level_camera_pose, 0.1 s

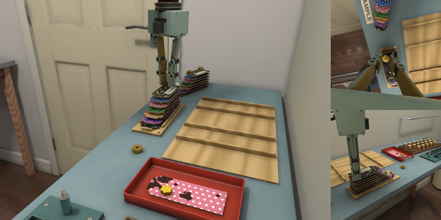R 10 277 903, 0 100 0, 76 0 -65, 27. Camera 1302, 0 41 91, 100 -1 0
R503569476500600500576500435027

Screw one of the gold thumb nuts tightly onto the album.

R503569476500600500572500430017
